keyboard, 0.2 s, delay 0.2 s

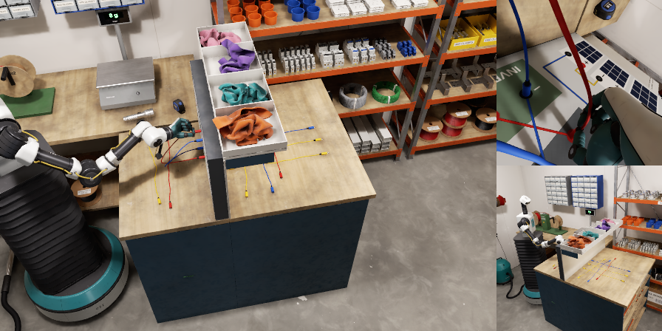R -279 1482 1586, 97 20 12, -17 26 95, 0, tips 18 36 103, 19 57 105, 6 44 64, -9 41 57, -22 40 51. Base. Camera 1691, -2 73 68, 100 3 0

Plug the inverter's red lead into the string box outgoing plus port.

> a17 r6 s12 i2 e1 j8 z4 thumb 0 1 1 index 0 2 1 middle 0 0 3 ring -1 -1 2 little 0 0 2
